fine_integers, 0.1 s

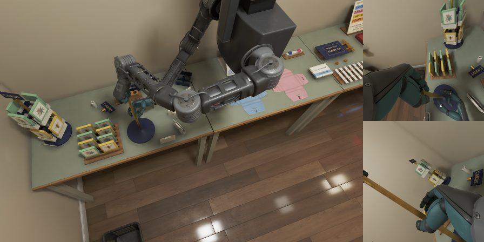R 582 -38 195, 50 87 3, 87 -50 0, 32, tips 15 23 124, 24 71 125, 6 70 125, -10 40 66. L 587 -28 394, -24 -15 -96, -83 -48 28, 8, tips 16 -33 124, 24 -55 126, 6 -57 126, -10 -40 65. Base. Camera 511 664 1311, -14 -45 -88, -95 32 -1
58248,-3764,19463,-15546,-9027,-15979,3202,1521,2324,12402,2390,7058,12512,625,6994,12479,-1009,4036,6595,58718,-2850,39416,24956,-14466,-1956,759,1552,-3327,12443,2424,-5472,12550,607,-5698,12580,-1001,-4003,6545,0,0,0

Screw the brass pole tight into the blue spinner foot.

58221,-3761,19449,-15548,-9030,-15979,3195,1541,2344,12400,2387,7065,12510,622,7002,12476,-1008,4038,6573,58673,-2891,39414,24711,-14911,-2024,0,1625,-4991,11964,2239,-4832,12292,594,-4803,12225,-1001,-4000,6302,2,4,-1
